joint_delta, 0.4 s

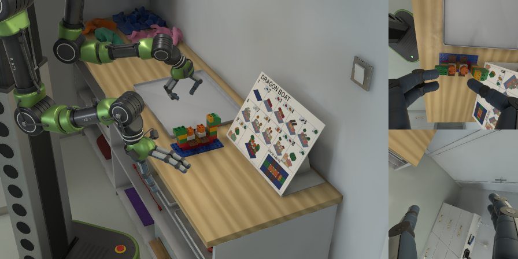R joints 6 -1 116 0 -106 -1, 559 -268 1074, 75 -7 -66, 66 -5 75, 126, tips 0 -75 146, 12 74 147, -12 74 147. L joints 11 -20 120 -22 -64 -145, 386 320 975, 4 1 -100, 74 68 4, 46, tips 0 32 129, 12 -31 130, -12 -31 131. Torso joints 797. Base. Camera 1057 -1452 2106, -28 78 -56, 94 33 0

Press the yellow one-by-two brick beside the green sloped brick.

R499501499499500500500i500500500m500500500 L496483514498499503501t500500500i500500500m500500500 B500500500
